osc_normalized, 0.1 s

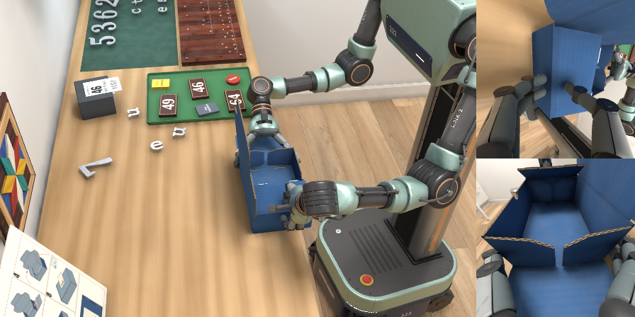R 508 5 852, 19 89 -41, 98 -21 0, 126, tips 0 -84 140, 12 91 135, -12 88 138. L 540 228 908, 2 -61 -79, -14 -79 60, 28, tips 0 23 145, 12 -22 147, -12 -22 146. Base. Camera 937 1055 1957, -22 -69 -69, -95 31 0

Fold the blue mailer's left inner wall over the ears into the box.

[0.000, 0.000, 0.000, 0.000, 0.000, 0.000, -1.00, 0.000, -0.013, 0.000, 0.000, 0.000, 0.000, 0.000, 0.000, 0.000, -0.009, -0.014, -0.021, 0.100, -0.069, 0.025, 0.76, 0.000, -0.010, 0.000, 0.000, 0.000, 0.000, 0.000, 0.008, 0.005, 0.000, 0.000, 0.000]
